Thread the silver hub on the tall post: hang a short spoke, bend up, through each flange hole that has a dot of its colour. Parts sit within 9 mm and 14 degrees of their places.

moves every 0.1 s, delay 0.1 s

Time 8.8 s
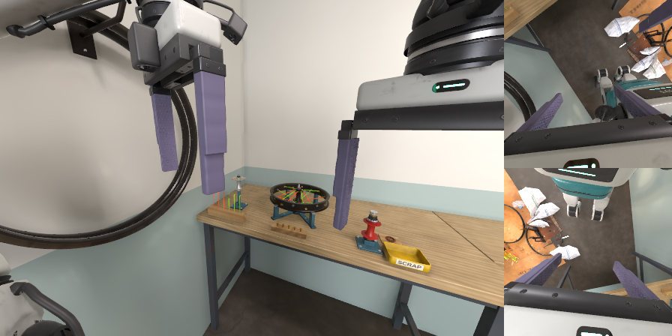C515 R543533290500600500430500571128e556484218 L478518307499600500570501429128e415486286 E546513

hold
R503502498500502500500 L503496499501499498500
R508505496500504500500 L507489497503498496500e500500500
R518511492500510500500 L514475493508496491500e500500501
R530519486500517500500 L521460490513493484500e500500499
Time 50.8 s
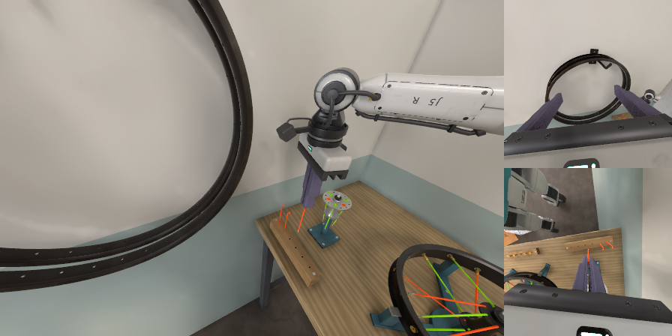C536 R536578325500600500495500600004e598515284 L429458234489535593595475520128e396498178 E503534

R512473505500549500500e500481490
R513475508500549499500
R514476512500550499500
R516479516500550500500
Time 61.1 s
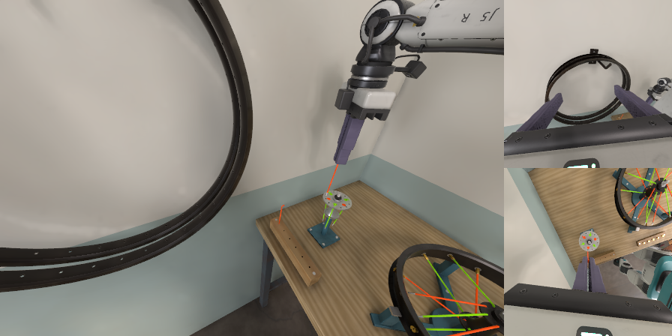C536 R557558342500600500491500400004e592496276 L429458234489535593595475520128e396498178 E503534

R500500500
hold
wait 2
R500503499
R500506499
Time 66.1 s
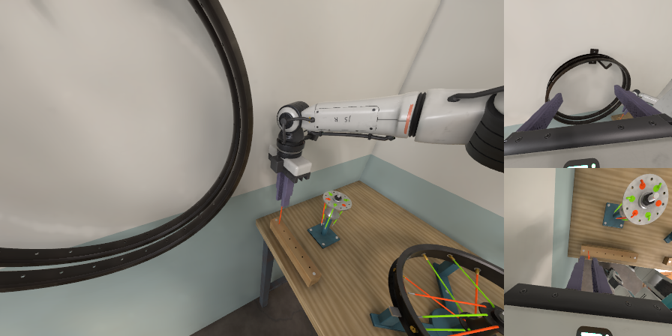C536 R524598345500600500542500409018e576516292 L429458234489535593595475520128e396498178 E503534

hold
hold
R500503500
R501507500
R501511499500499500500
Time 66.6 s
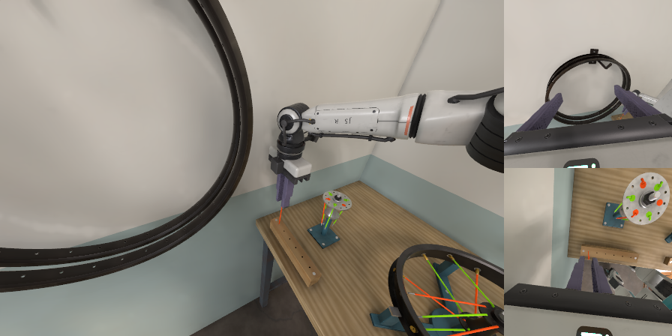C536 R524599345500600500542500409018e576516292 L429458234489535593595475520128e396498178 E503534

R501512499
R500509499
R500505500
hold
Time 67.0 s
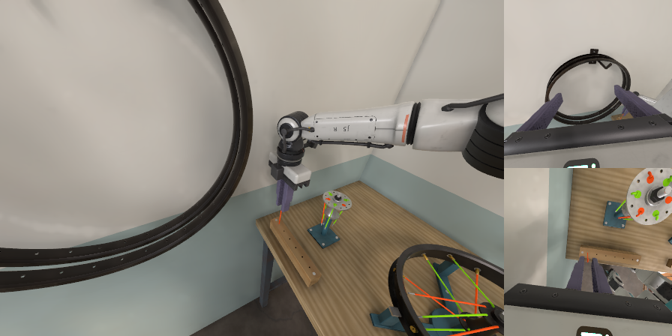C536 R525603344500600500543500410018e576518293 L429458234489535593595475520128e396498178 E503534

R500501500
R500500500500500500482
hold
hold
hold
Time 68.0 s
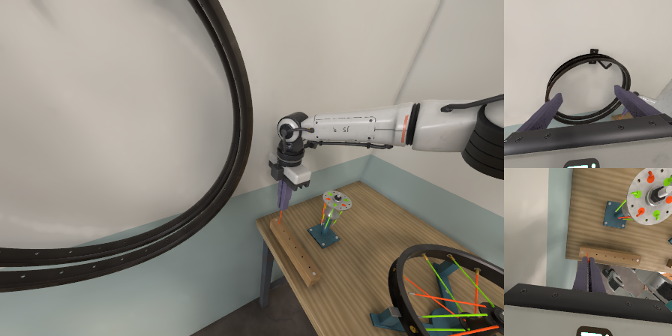C536 R525603344500600500543500410004e577518293 L429458234489535593595475520128e396498178 E503534

R502462500500498500500
R504454498500490500500
R508451496500480500500e504479490
R514451494499467500500
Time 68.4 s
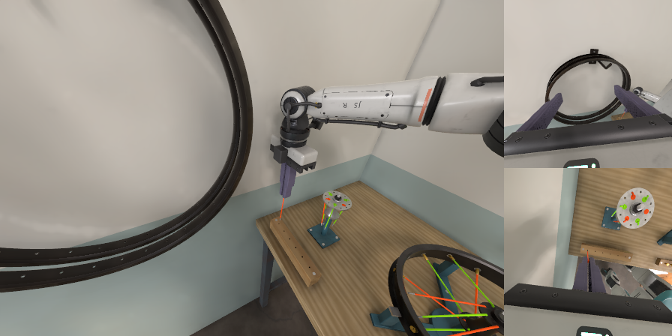C536 R526587344500600500549500413004e578511290 L429458234489535593595475520128e396498178 E503534

R521453493499457500500
R529459492500452500500
R536465491500451500500
R542473490500450500500
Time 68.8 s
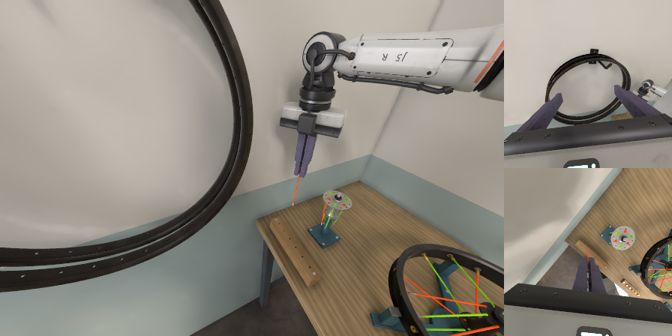C536 R535566341500600500590500456004e585505285 L429458234489535593595475520128e396498178 E503534

R545481490500451500500
R544490490499459499500
R541496491499469499500
R534501492500482500500e522503486
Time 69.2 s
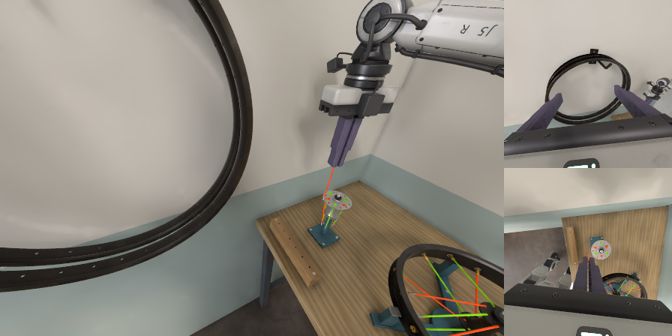C536 R554557337500600500597500525004e599506278 L429458234489535593595475520128e396498178 E503534

R527503494500492500500
R518503496
R510503498500499499500
R504502499
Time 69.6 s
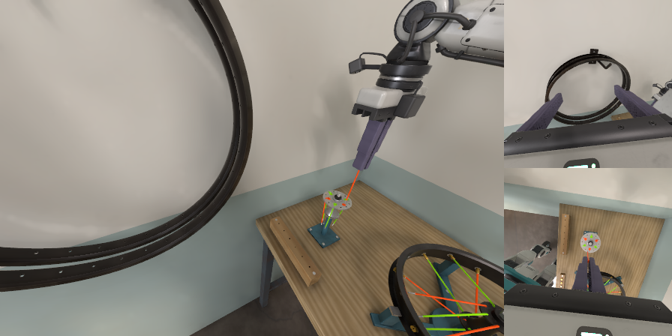C536 R566557334499600500591501542004e607507273 L429458234489535593595475520128e396498178 E503534

hold
hold
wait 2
R500503501
R500506502
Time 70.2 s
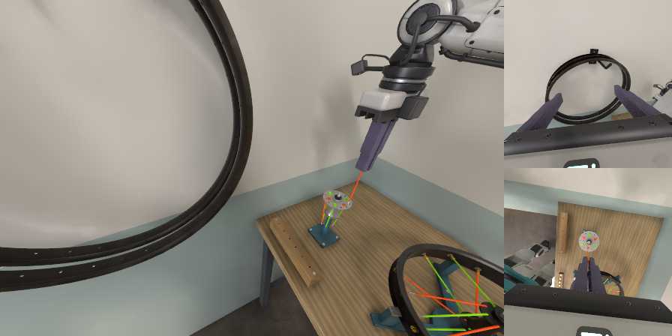C536 R567558334500600500591500542004e608507273 L429458234489535593595475520128e396498178 E503534

R500508501
R500507500
R500505500
R500504500
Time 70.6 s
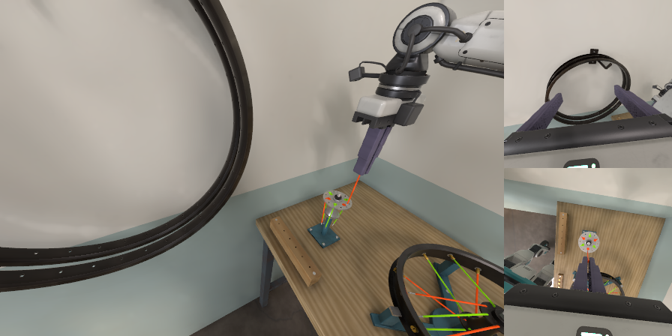C536 R567561334500600500591500542004e608508273 L429458234489535593595475520128e396498178 E503534

hold
R500501500
hold
hold
R500505500
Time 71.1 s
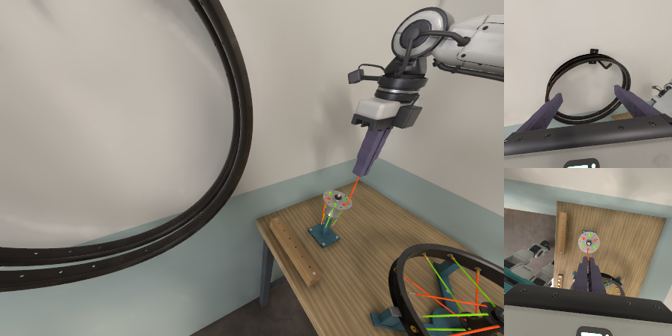C536 R567562334500600500591500542004e608509273 L429458234489535593595475520128e396498178 E503534

R500513500
R501523499
R501531499
R500534499500500501500
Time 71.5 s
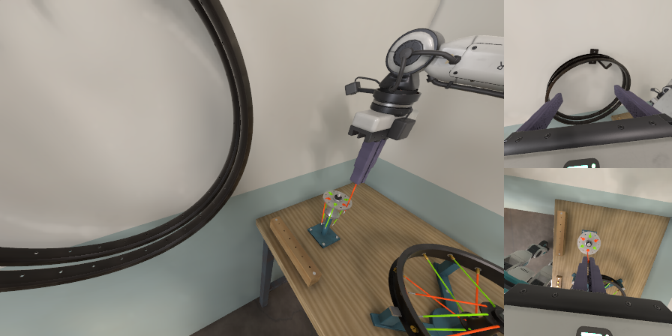C536 R567569334500600500591500542004e610511273 L429458234489535593595475520128e396498178 E503534

R500534499
R500530499
R500525499
R500519500
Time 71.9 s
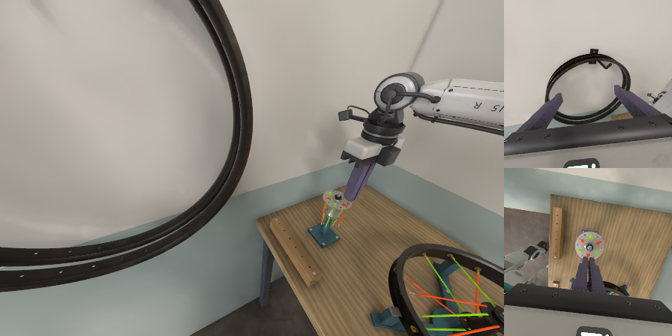C536 R568584334500600500591500542004e612517274 L429458234489535593595475520128e396498178 E503534

R500514500e500502501
R500510500
R500507499500500500514
R500504500
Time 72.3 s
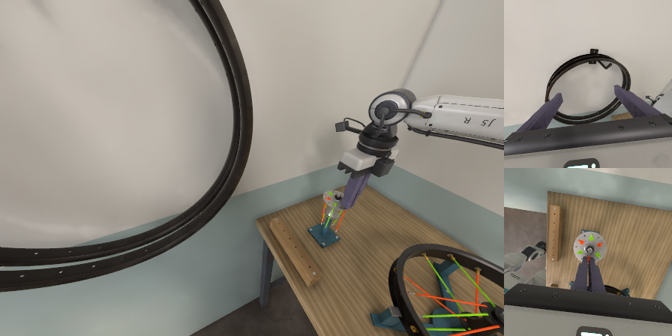C536 R568590334500600500591500542004e613519274 L429458234489535593595475520128e396498178 E503534

hold
hold
hold
hold
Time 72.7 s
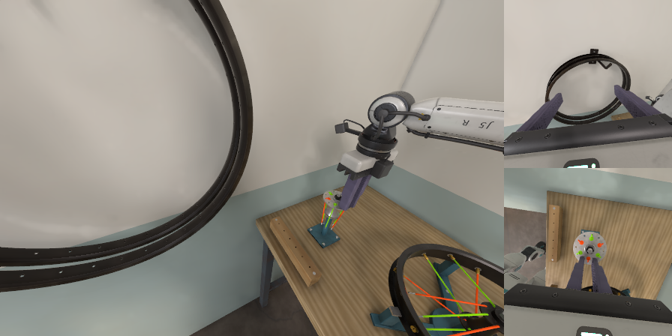C536 R568590334500600500591500542018e613520274 L429458234489535593595475520128e396498178 E503534

hold
hold
hold
R500495500
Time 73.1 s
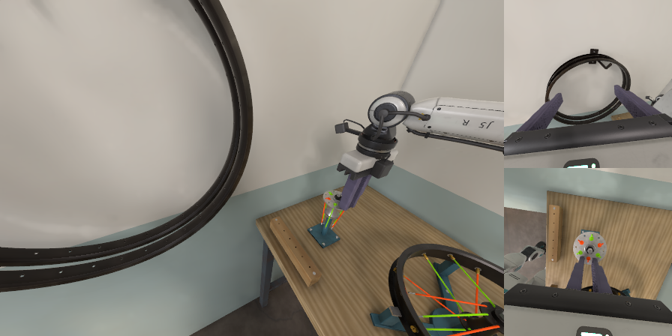C536 R568590334500600500591500542018e613520274 L429458234489535593595475520128e396498178 E503534

R500488499
R499476498
R498467495500500500540
R494462490500500500540
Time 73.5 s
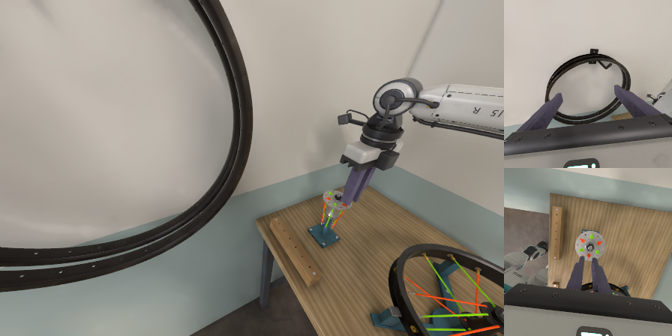C536 R567583333499600500591500542018e613518273 L429458234489535593595475520128e396498178 E503534

R491461484500500500540
R489467480500500499540
R488475478499500499540
R488484479499500500524e500489493
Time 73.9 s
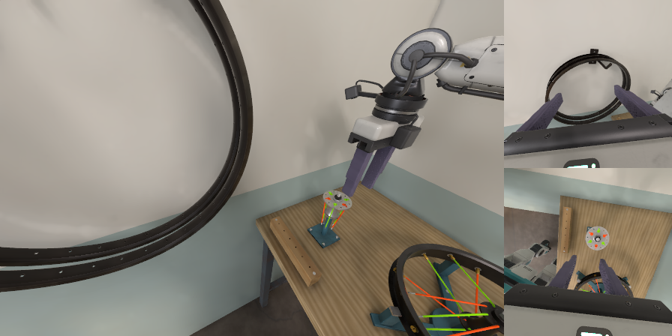C536 R563567326500600501591500542058e613512270 L429458234489535593595475520128e396498178 E503534

R490490483
R493494488
R496497493
R498499497
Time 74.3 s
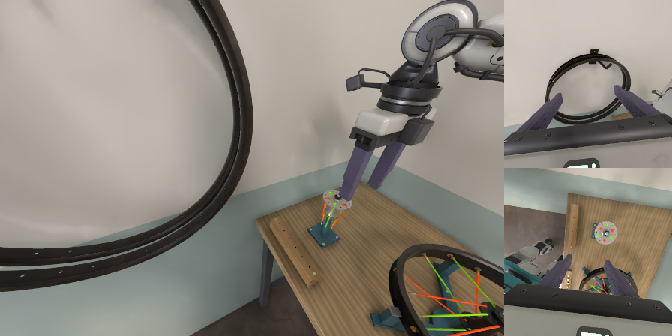C536 R559563319500600500591500542080e613508268 L429458234489535593595475520128e396498178 E503534

R500500499
hold
hold
hold
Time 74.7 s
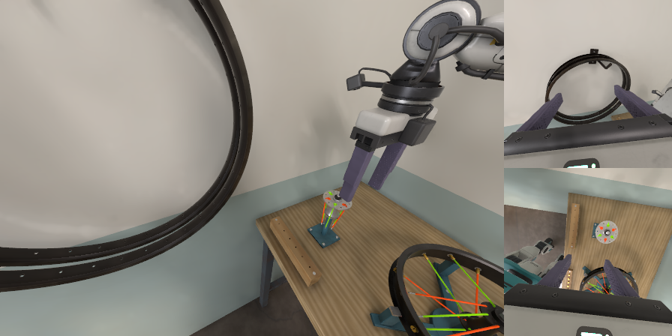C536 R559563318500600500591500542080e613508268 L429458234489535593595475520128e396498178 E503534

hold
hold
hold
hold
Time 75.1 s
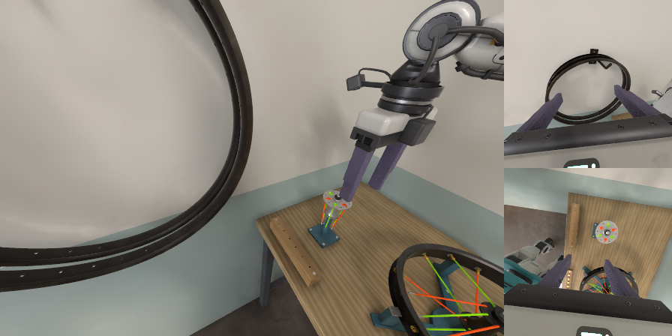C536 R559563318500600500591500542080e613508268 L429458234489535593595475520128e396498178 E503534

done
